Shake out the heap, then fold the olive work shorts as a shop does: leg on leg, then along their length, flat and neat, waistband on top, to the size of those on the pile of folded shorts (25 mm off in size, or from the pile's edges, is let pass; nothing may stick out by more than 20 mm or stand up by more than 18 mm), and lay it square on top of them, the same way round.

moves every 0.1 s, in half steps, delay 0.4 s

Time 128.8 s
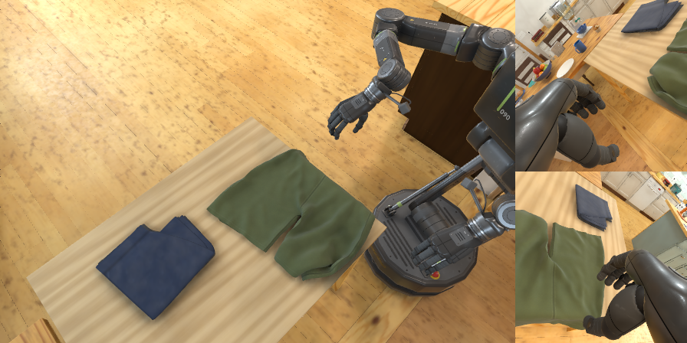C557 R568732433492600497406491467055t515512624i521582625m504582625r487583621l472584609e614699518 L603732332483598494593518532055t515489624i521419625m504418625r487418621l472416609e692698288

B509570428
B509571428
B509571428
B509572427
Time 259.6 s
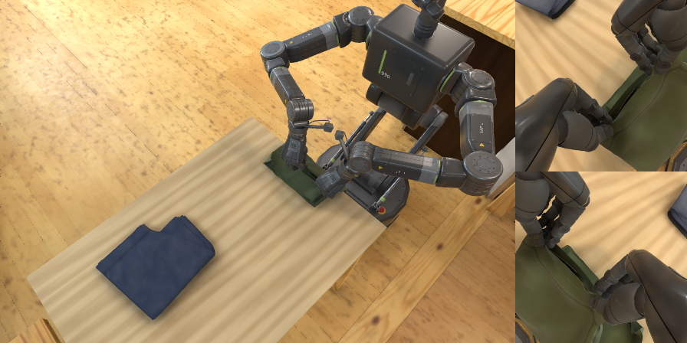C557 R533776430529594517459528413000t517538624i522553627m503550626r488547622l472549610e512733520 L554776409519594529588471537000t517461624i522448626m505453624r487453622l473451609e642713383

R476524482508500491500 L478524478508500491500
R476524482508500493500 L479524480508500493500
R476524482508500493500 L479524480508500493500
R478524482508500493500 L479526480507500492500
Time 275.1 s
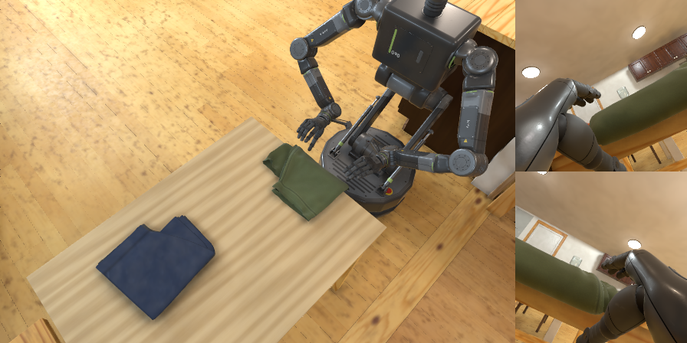C557 R545804474449537423473407474096t515488623i521606624m504606625r487607622l472604602e546772580 L581804436420537453527593526096t515512623i521395625m504393625r487393622l472396602e672762424

R478500478487500514500 L481500479487500514500
R478500478488500511500 L479500480490500510500
R480498477492500509500 L476498479492498509500
R480498477492500507500 L475498480492498507500
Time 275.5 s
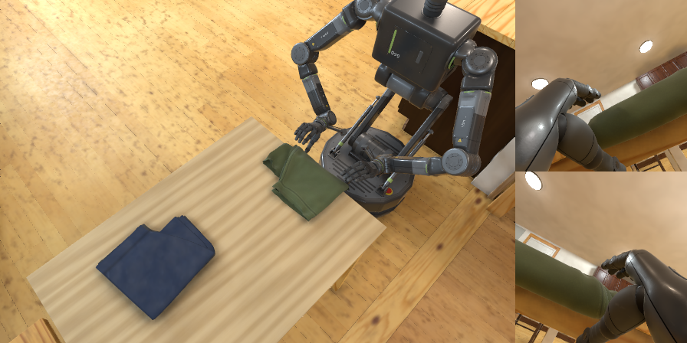C557 R541804470446524420482403483096t515488623i521606624m504606625r487607622l472604602e547774574 L577804432417523450517597517096t515512623i521395625m504393625r487393622l472396602e667764426

R480496477492500507500 L476496482492500507500
R480494477494500506500 L477496483494500506500
R485494481497500506500 L480494486494500506500
R489496485498500504500 L485494490496500505500
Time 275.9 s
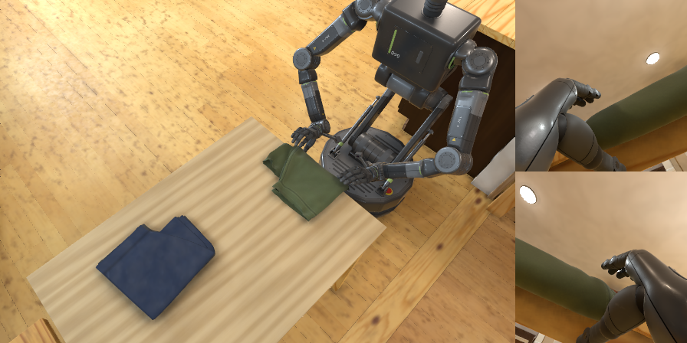C557 R536804465444514418490401490096t515488623i521606624m504606625r487607622l472604602e549776567 L572804427416514448510599510096t515512623i521395625m504393625r487393622l472396602e662766429

L493496495
R499496498498500501500
hold
hold
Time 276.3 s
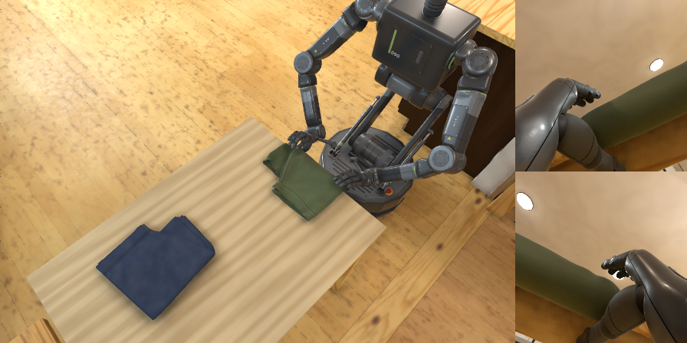C557 R533803460444509418493400493096t515488623i521606624m504606625r487607622l472604602e549776562 L567803424415509448506600506096t515512623i521395625m504393625r487393622l472396602e659767431

hold
R504496502t500507502i500498501m500498500r500498500l500499501 L504496502t500492502i500503501m500502500r500503500l500501501
R506494506t500512501i500493501m500492500r500493500l501495503 L506492503t500487502i500508501m500508500r500508500l500505503
R507490508t500516501i500489501m500488500r500489500l501492504 L508490507t500484501i500512501m500512500r500512500l501508504
R508488509i500487500m500488500r500490499l501492504 L509488508t500488500m500512500r500511500l501509504
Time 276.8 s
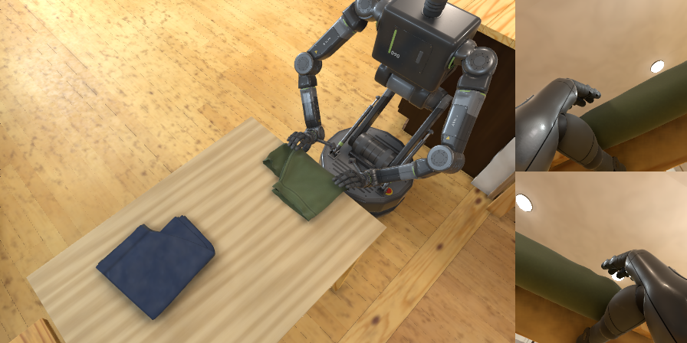C557 R532803460444509418494400494096t515488623i521606624m504606625r487607622l472604602e550776562 L567803424415508448506600506096t515512623i521395625m504393625r487393622l472396602e658767431

R508488509t500511500i500489500m500488500r500490499l500492504 L509488508t500490499m500512500r500511500l501509504e502490492
R508488509t500511500i500488500m500488500r500489500l500492503 L508486507t500494500i501506499m500512500r500511500l500507503
R508488509t500506500i500489500m500488500r500487500l500490502 L508486507t500493500i500509499m500512500r500511500l500510502
R508486509502500499500t500505500i500495500m500495500r500494500 L511488507502500499500t500494500i500510499m500505500r500504500l500506501
